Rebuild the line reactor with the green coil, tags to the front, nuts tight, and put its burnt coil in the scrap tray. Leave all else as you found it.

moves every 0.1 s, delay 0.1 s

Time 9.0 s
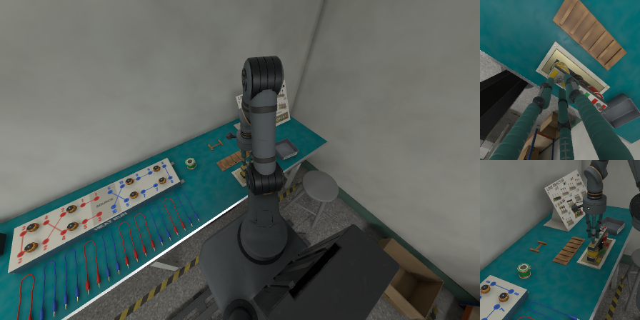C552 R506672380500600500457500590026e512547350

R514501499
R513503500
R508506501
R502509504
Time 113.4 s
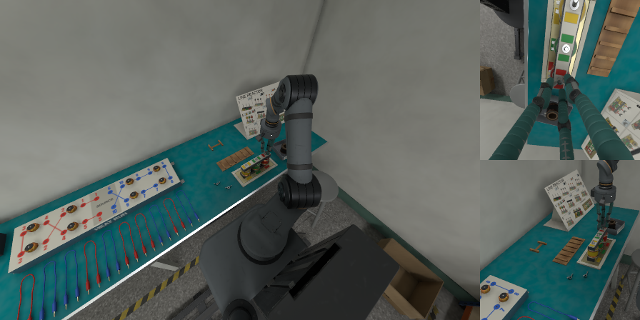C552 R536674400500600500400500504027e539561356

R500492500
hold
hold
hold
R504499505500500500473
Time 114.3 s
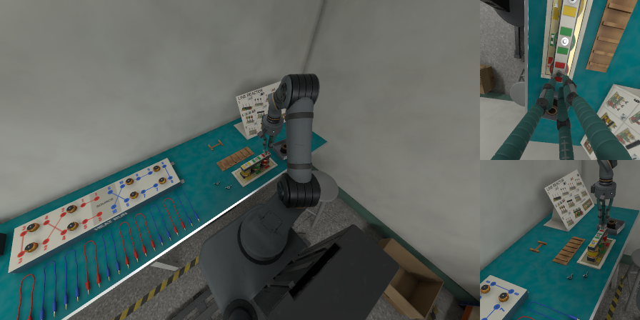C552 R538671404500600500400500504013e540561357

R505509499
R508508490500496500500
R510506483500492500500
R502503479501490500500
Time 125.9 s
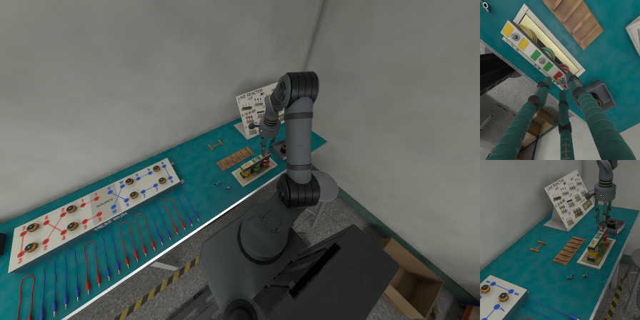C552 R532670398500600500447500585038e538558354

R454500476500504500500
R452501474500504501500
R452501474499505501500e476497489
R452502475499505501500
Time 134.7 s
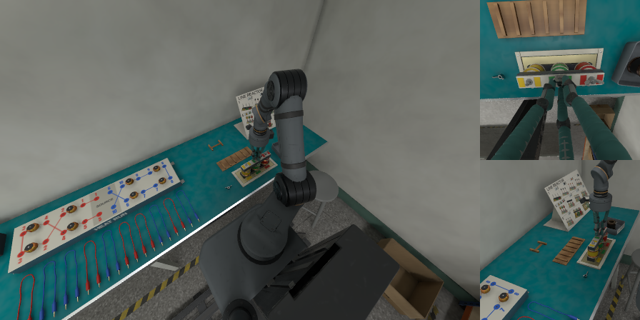C552 R521677389501600500533500594016e529557354

hold
hold
hold
R500496500500500501510
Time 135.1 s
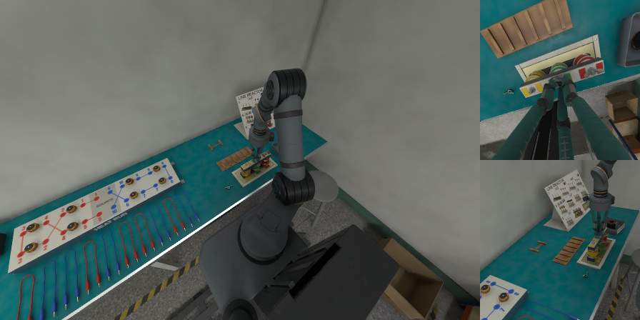C552 R521677389501600499553500585016e529556354

hold
hold
R500500499500500500500
R500498500
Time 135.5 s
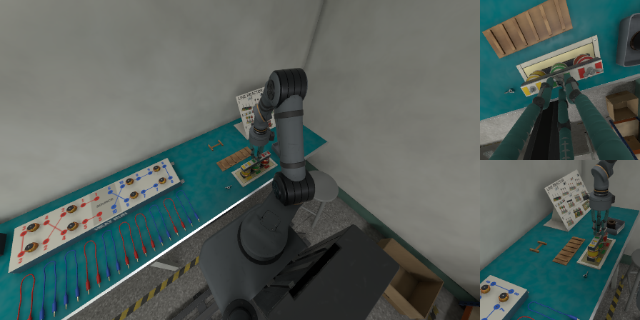C552 R521676390500600500553500585027e530556354

R500493500
R500489500
R500489500
R500492500
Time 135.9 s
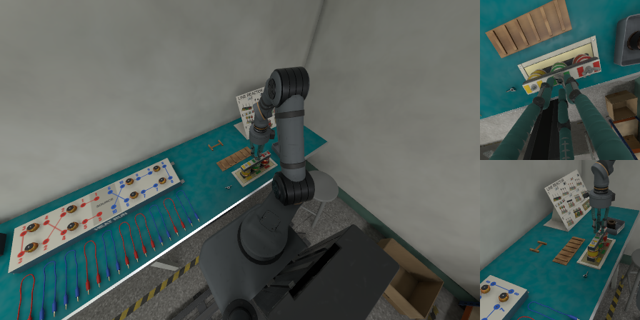C552 R521673390500600500553500585027e530555352

R500496500
R500499500
hold
hold
R503500505500500500473
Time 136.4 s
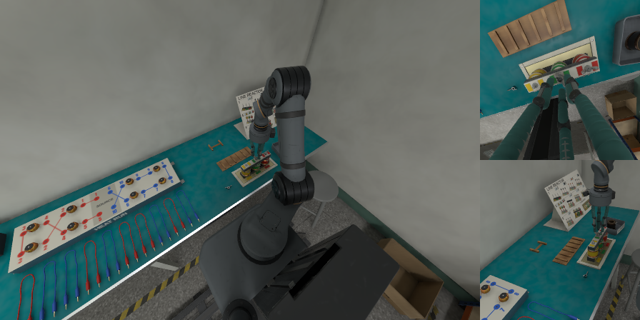C552 R521671390500600500553500585027e530554351

R506500510
R508501512
R507503511
R506506506
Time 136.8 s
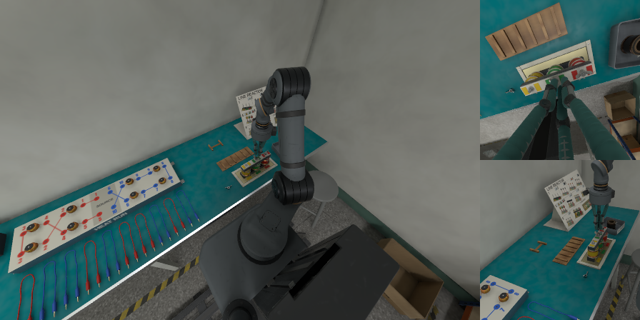C552 R524671394500600499553500585006e531555353

R505509499500499500500
R508508490501492500500
R510506483501485500500
R502503479500482500500
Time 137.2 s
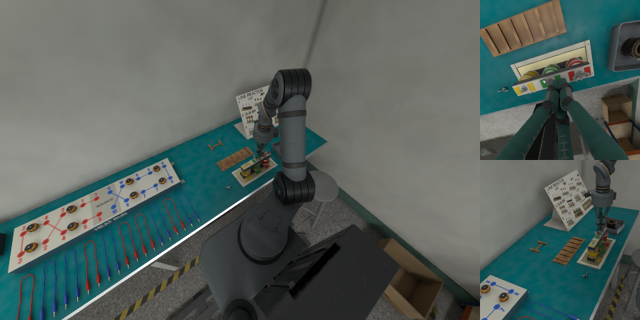C552 R527675392500600500546500589002e533556354

R491501480500481500500
R483500481499481499500e492497490
R478500487499481499500
R478500499499481500500
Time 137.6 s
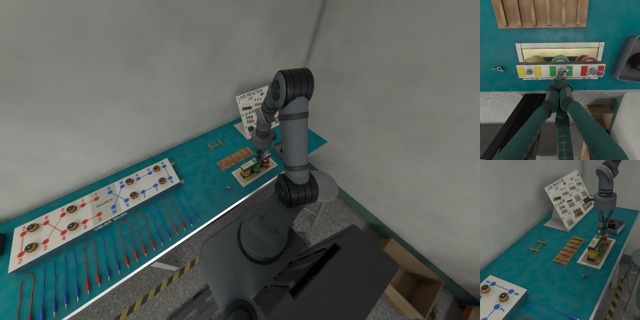C552 R523675384501600500519500598002e532554349

R480500511499480501500
R484500520500480501500
R489500524501481501500
R502500523501481500500
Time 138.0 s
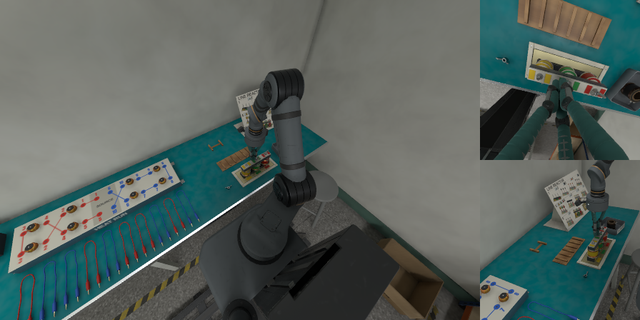C552 R515675389500600499489501599002e527556352

R514500518500481500500
R522500515501481500500
R525500508501481500500
R522500496501481500500
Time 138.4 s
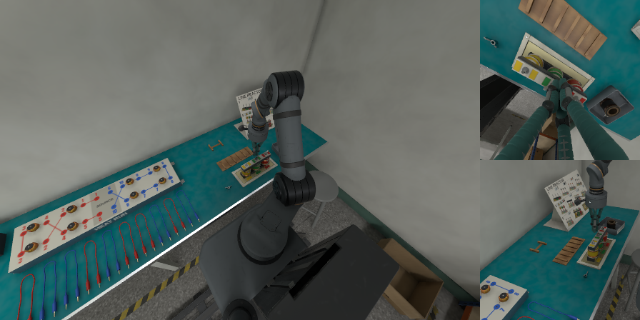C552 R521676396500600499461501592002e529559356

R518500485501482500500
R511500477500481499500
R503500474499481499500
R493500478499481499500
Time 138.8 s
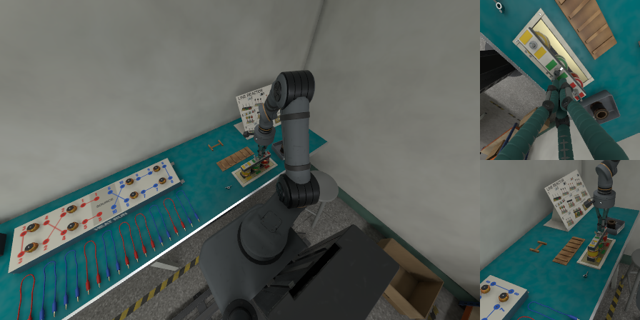C552 R527676390500600501437499577002e534557352

R483500485499481500500
R477501492499481500500
R475501500499481500500
R478500510500481500500
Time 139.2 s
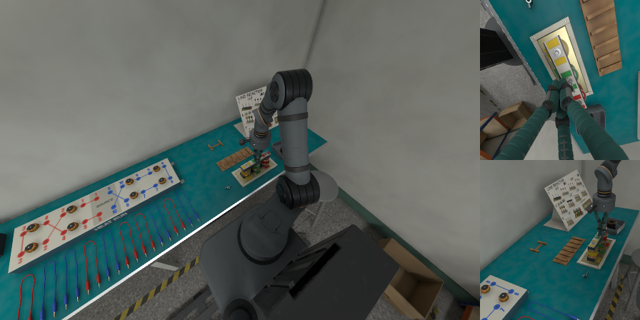C552 R520676384500600500417500556002e531555349

R485500518500481500500
R495500523500481501500
R504500525501481501500
R514500521501481500500
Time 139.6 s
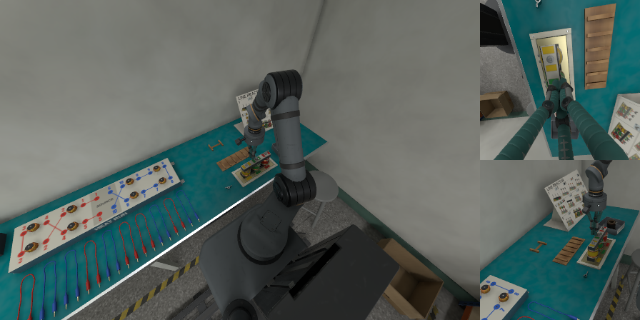C552 R515676391500600499405500530002e527557354

R521500514501481500500
R523500502501481500500
R524500493501481499500
R519500484500481499500
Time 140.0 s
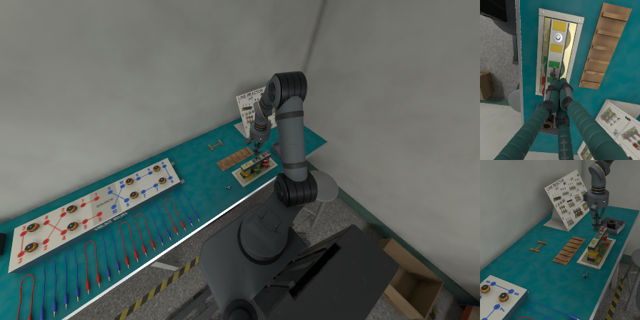C552 R523676395500600500400500502002e531559356

R512500478499481500500e511497486
R499500478499481500500
R489500478499481500500
R481501483499481500500
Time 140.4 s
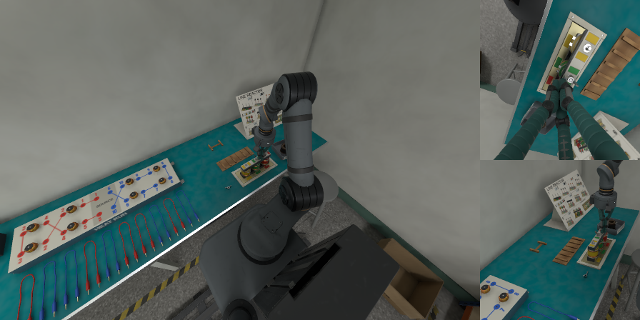C552 R526676387500600500404500473002e535557350

R477501490499481500500
R478500503500481500500
R481500514500481500500
R485500521500481500500
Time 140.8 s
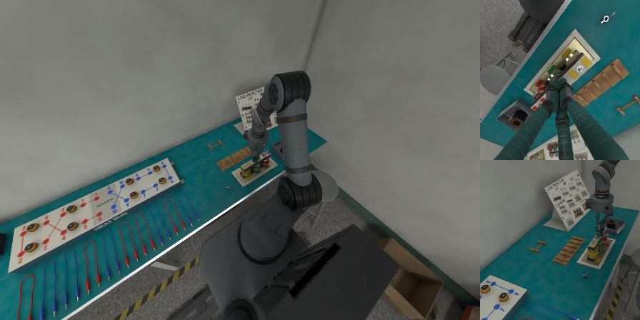C552 R518676385500600500416500446002e530556349

R491500524500481500500
R505500522500481500500
R516500518501481500500
R523500512501481500500
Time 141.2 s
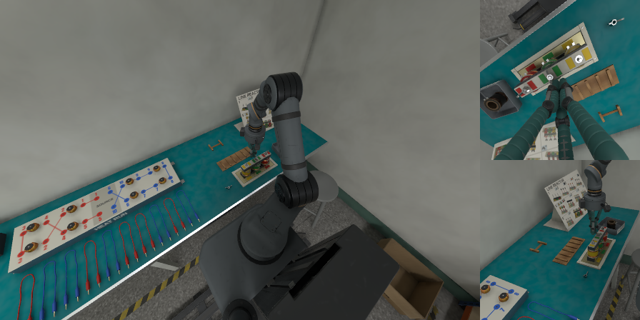C552 R517676394500600499435499424002e528559355

R525500505501481500500
R522500493501482500500
R516500483501481499500
R509500476500481499500
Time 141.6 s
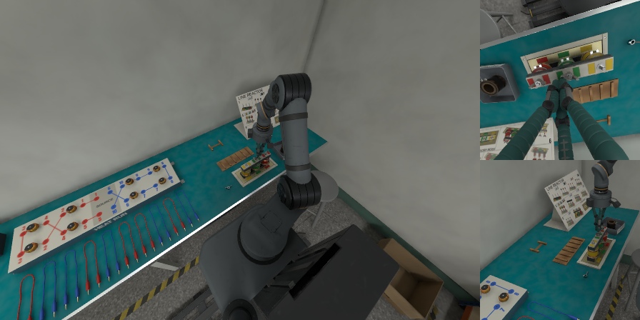C552 R525676394499600501458500409002e534559354

R501500474499481500500
R491501479499481499500
R481500487499481499500
R475500494499481500500
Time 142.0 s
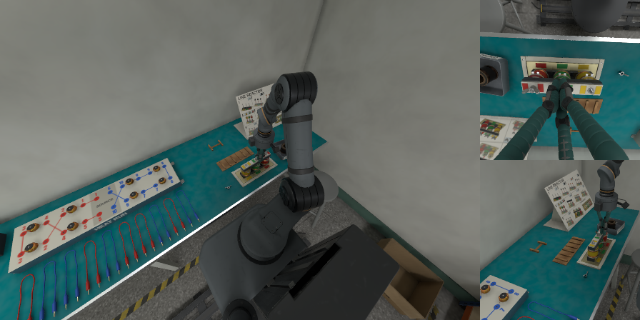C552 R524676385500600501486501401002e534556349

R475499500499482500500
R483495501500489500500
R492490501
R495488511500500501500
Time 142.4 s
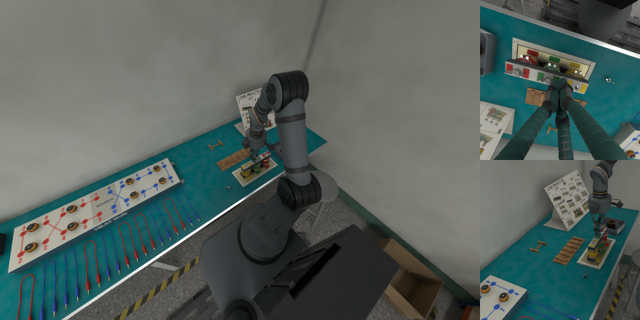C552 R517675384501600500507500400002e529556348

R494491522
R494496519
R497499509
hold
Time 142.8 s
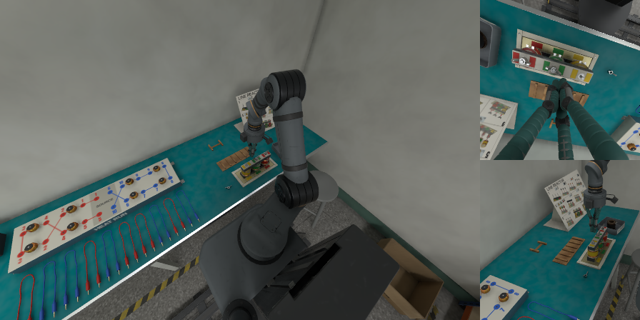C553 R514672391500600499507499400002e528556350

hold
R500500500
R499500501
hold
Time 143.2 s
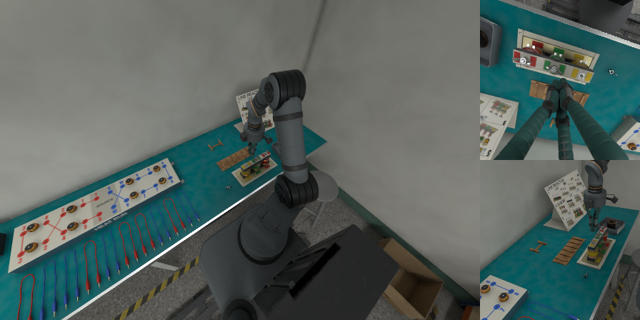C552 R514671391500600500507500400002e528556351

hold
R506500499500492500536
R512501498500484500500
R516503498500477500500
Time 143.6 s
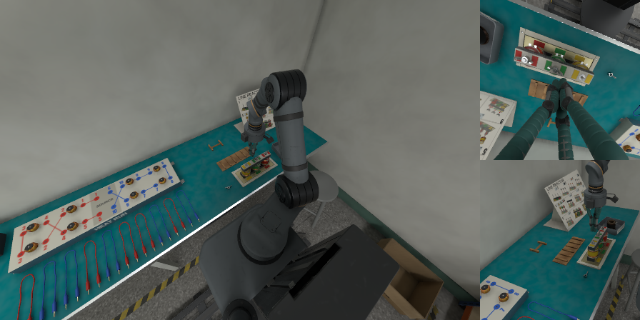C552 R516671391500600500515500401003e528556351

R516507498500475500500
R511511498500483499500
R504513499
R500512500
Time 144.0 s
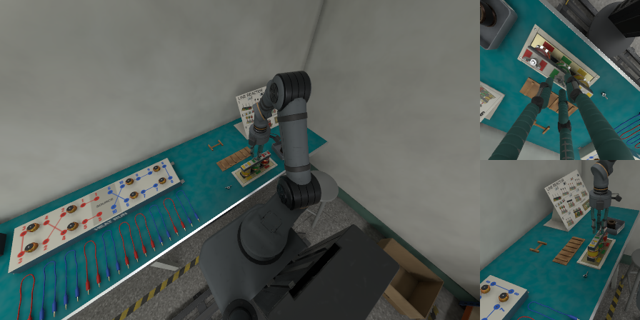C552 R521675390500600500542500409034e531557351

R499510500e500508503
hold
R501501500
hold
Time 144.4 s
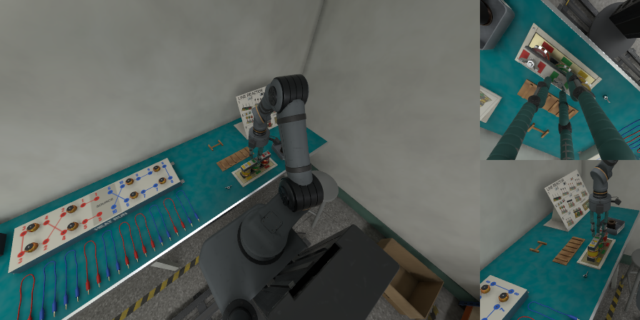C552 R521678390501600500542500409038e531560353

hold
R500500500500500501462
hold
R500500500500500500500
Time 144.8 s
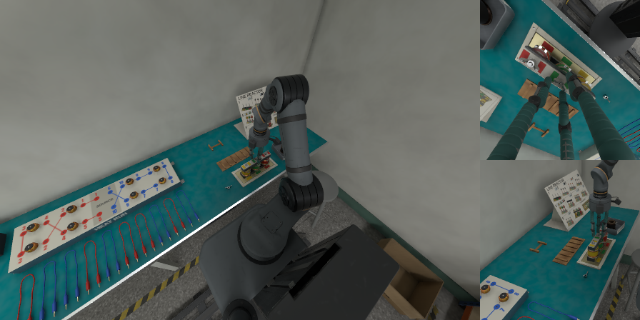C552 R521678390500600500542500409035e531560353

hold
hold
hold
hold
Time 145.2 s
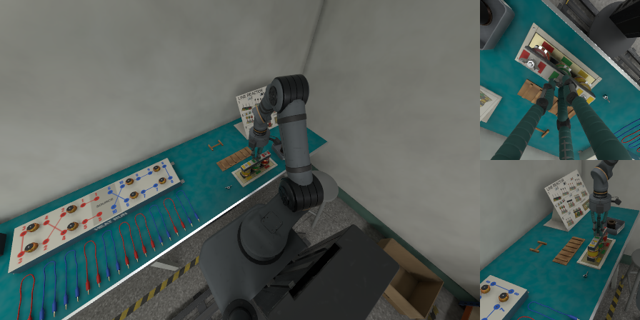C552 R521678390500600500542500409017e531560353

hold
R499500500500503500500
R499500500501516500500
R500500500501532501500
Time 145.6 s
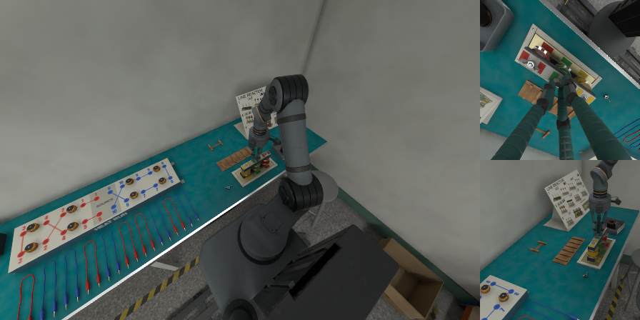C552 R521678390501600499537499407016e531560353

R500500500501544501500
R500500500501550501500
R500500500501553501500
R500500500501553501500
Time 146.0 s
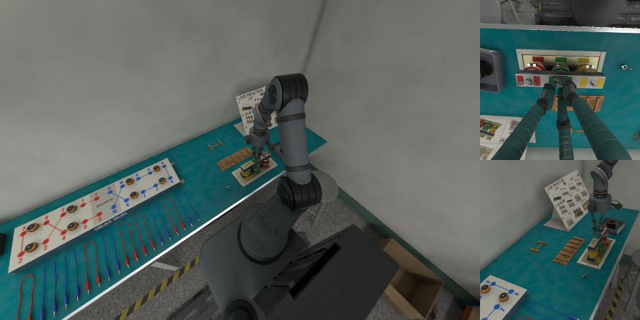C552 R521678390501600499472500404016e531559353

R500500500501553501500
R500500500501553501500e502500498
R500500500501553500500
R500500500501553500500
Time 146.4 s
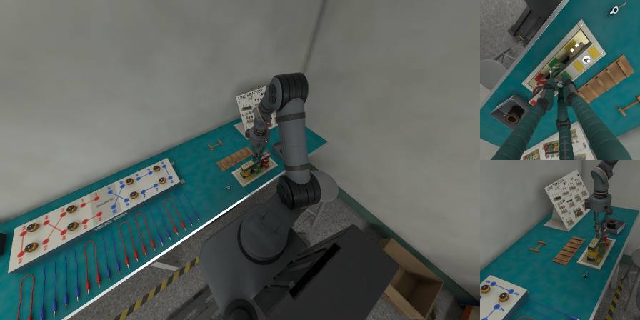C552 R521678390500600499412500453016e531559354

R500500500501553500500
R500500500501553500500
R500500500501553500500
R500500500501553500500e500500498
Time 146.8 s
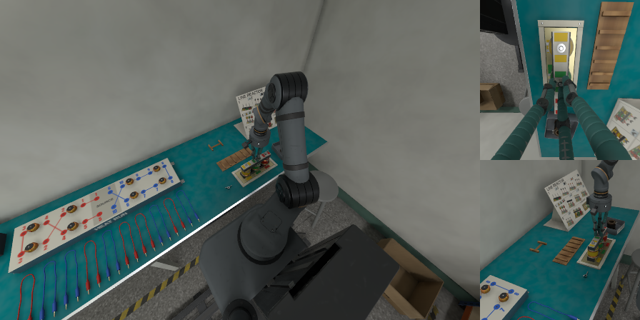C552 R521678390500600499405500530016e531558354

R500500501500549500500
R501500501500541500500
R501500501500525499500
R501500501500511499500
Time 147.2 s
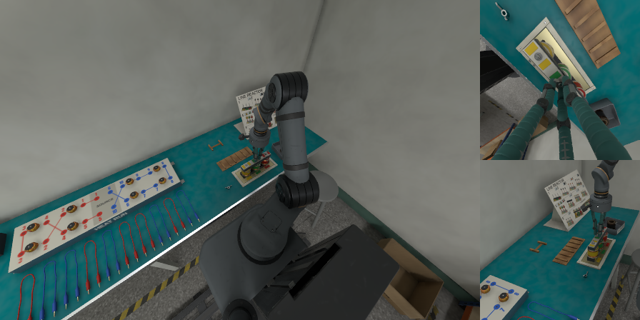C552 R521678390499600500440500580016e531558354

hold
hold
R501500501500503499522
hold
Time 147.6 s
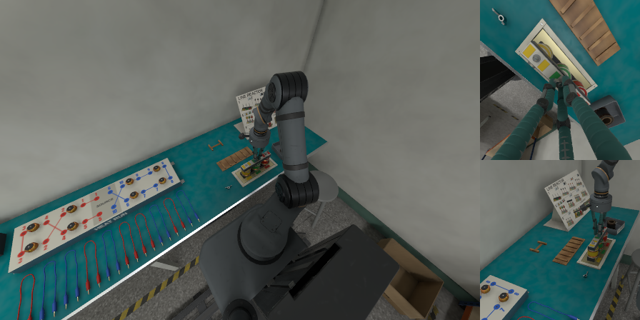C552 R521678390499600500442500582016e531558354

R501500501500503499500
hold
hold
hold
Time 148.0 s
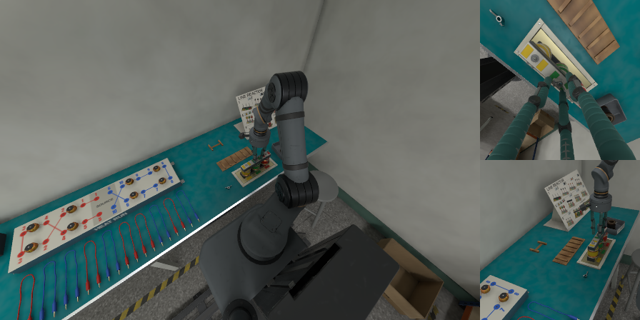C552 R521678390500600500445500583038e530558354

R500498499
R500494499
R500489500
R500485500
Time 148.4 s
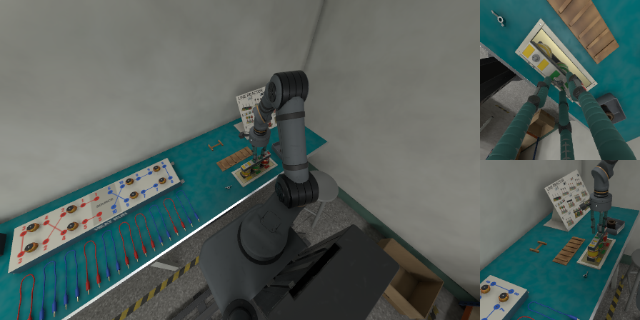C552 R521677390500600500445500583038e530557353

R496485497
R489488491500501500500
R479493482499503500500
R469498473499504500500
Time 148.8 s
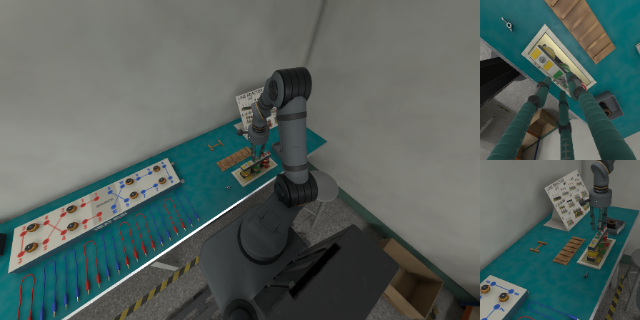C552 R518671387500600500446500584038e530554349

R463502468500504500500
R461504467500504500500
R461508466499504500500e476498489
R461512467499504501500e476502491
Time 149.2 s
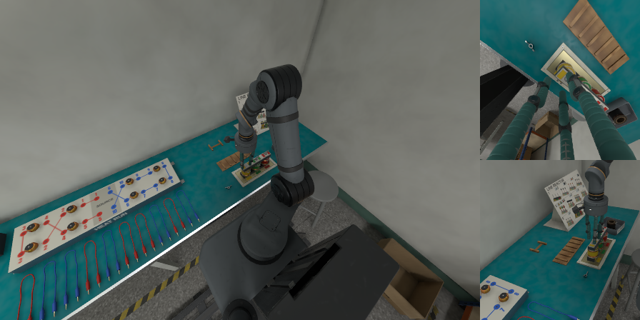C552 R502672373501600501451500587038e521550343

R464518468499504501500
R466524471499505501500
R471531476499505501500
R479536482500504501500
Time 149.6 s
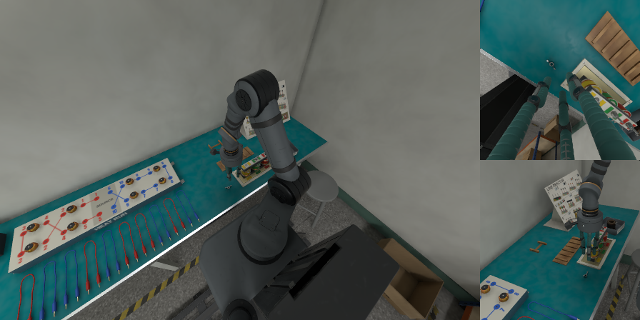C552 R487681360501600500457500590038e508553341

R488533489500503501500
R495524495
R498513499500501501500
R500506500
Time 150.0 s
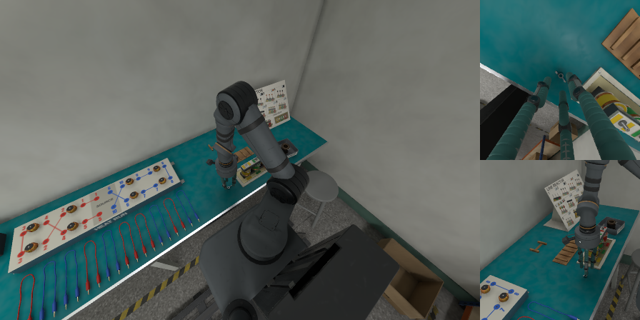C552 R483693356501600500460500592038e496562345

hold
hold
hold
hold
R499501502500485500500
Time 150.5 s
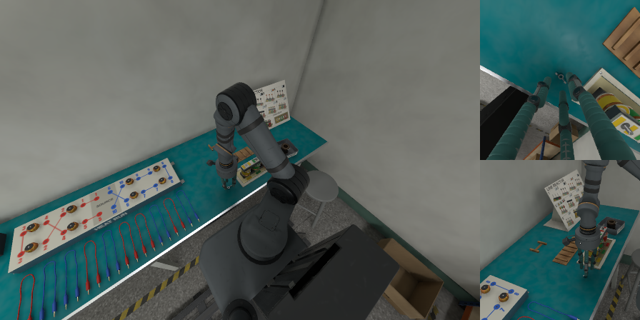C552 R482694356500600500460500592038e495563346

R499503503500469499500
R499505503500457499500e496505504
R499506502500450500500e499507503
R499506501500449500500e497505503
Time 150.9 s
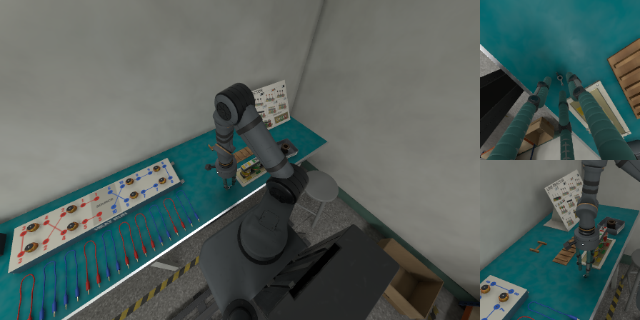C552 R482695357501600500428501569038e494564347

R500507500500454500500
R500511500500472500500
R500514500
R500513500
